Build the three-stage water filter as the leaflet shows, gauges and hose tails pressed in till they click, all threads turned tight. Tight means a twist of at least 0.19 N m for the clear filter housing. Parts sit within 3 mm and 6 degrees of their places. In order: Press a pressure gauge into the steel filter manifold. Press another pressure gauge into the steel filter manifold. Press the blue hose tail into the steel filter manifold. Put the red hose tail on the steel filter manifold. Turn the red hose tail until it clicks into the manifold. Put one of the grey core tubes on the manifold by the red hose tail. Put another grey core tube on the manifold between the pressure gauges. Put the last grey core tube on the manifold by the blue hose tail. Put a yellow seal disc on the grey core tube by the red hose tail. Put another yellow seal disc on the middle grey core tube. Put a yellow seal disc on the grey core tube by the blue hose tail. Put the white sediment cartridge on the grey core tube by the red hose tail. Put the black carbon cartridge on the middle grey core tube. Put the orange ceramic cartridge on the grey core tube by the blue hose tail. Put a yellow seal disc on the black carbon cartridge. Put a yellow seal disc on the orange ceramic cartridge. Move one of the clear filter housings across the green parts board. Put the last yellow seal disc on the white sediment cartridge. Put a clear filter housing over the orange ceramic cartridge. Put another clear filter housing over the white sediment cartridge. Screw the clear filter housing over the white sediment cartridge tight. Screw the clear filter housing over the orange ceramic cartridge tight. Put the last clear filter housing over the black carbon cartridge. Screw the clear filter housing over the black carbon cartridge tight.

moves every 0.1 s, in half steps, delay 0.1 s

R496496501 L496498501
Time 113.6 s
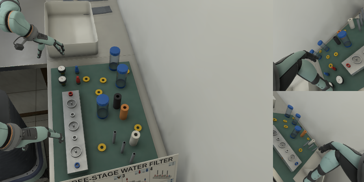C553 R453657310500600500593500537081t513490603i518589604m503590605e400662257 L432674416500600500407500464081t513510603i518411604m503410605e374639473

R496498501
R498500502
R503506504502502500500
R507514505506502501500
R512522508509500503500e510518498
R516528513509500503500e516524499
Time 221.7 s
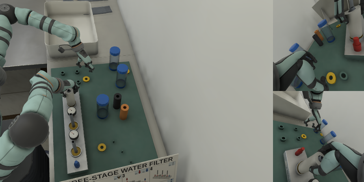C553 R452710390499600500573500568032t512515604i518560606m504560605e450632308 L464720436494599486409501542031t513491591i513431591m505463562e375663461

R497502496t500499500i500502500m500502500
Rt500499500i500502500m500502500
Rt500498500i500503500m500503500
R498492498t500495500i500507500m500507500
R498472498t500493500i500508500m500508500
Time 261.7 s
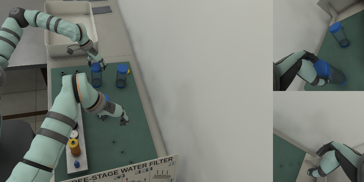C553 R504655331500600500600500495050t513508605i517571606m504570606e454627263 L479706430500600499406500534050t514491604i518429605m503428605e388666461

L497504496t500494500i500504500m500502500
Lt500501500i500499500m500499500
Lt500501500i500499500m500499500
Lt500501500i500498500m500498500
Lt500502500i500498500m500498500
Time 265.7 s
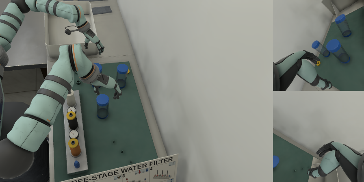C553 R497654357500600500600500495050t513508605i517571606m504570606e447627288 L473700456500600499406500535067t513501605i518421605m503421605e382664486

hold
hold
Li499500500m500502500
Lt500503500i498497500m500517495
Lt500506500i497493500m501533482
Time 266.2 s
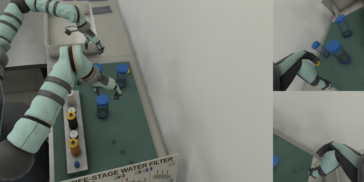C553 R497655356500600500600500495050t513508605i517571606m504570606e447627288 L473700455500600499406500535067t513501605i518421605m503422605e382664486

Lt500509499i496491499m501536467
Lt500507499m501526466
hold
Lt500502499
Lm501502494
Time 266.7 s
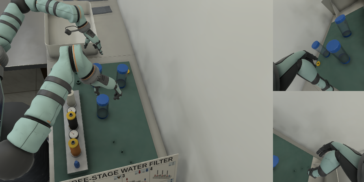C553 R497655356500600500600500495050t513508605i517571606m504570606e447627288 L473700455500600500406500535060t513509604i514411604m504462569e382664486

Lt500496501i500501500m501501495
L512496500500498500500t500492500i500506502
L529496503498492500500t500488496i500511497m500500498
L552506505496486501500t499486489i499514491
L572522506496480501500t499488487i499512488
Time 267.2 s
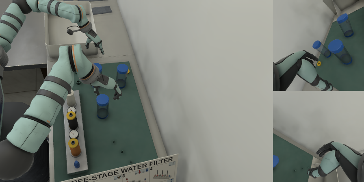C553 R497654356500600500600500495050t513508605i517571606m504570606e447627288 L477700456500600499405500532050t513503604i513417605m506464562e385665485

L583540508496472499500t500493495i500505496
L584552506494468499500t500501499i500498499
L580558505494466499500t500499498i500502496
L578562503494466499500t500496499i500505498m500500499
L575566501493466497500t500501500i500499499m500500499
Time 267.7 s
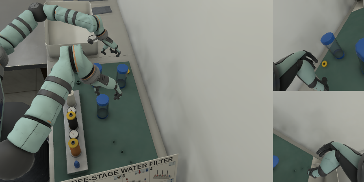C553 R497655356500600500600500495050t513508605i517571606m504570606e447627288 L499712458499600492400500507035t513493594i513428596m505464562e404671480

L571570500493466497500t500500498i500500497m500500501
L565568499494470499500t500497498i500504498m500500499e563532453
L558566496496476499500t500501498i500499499m500500501e559536451
L540556495500484498500t500500499i500500499e544536460
L518546497500492498500
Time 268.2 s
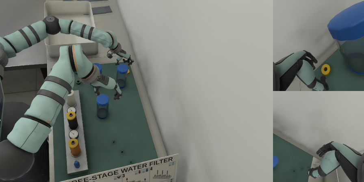C553 R497655356500600500600500495050t513508605i517571606m504570606e447627288 L519732458502599485402499478030t513490591i513431593m505464562e422682467

L506524497
L498508498
hold
hold
hold
